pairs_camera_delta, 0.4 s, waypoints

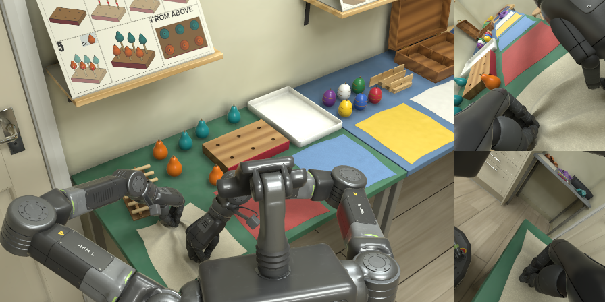R -57 288 1354, -1 78 62, -82 34 -45, 0, tips 13 52 123, 22 47 125, 2 49 125, -13 47 122, -28 49 110. L -152 202 1459, 1 78 62, -82 36 -44, 0, tips 18 -44 121, 22 -51 126, 5 -43 124, -12 -47 122, -28 -87 110. Base. Camera 1083, 0 -78 -62

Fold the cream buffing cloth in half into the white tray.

R: position x=+0 y=-6 z=-4 thumb thumb_x=+8 thumb_y=+33 thumb_z=-20 index index_x=-4 index_y=-21 index_z=-11 middle middle_x=+3 middle_y=-11 middle_z=-5 ring ring_x=+0 ring_y=+0 ring_z=+0 little little_x=+0 little_y=+0 little_z=+0 | L: position x=+0 y=-5 z=-4 rotation rx=+0.0 ry=+0.0 rz=+0.0 thumb thumb_x=+2 thumb_y=-28 thumb_z=-16 index index_x=-4 index_y=+24 index_z=-12 middle middle_x=+1 middle_y=+8 middle_z=-4 ring ring_x=+0 ring_y=+0 ring_z=+0 little little_x=+0 little_y=-1 little_z=+0 | base forward=+0 left=+0 turn_left=+0.0
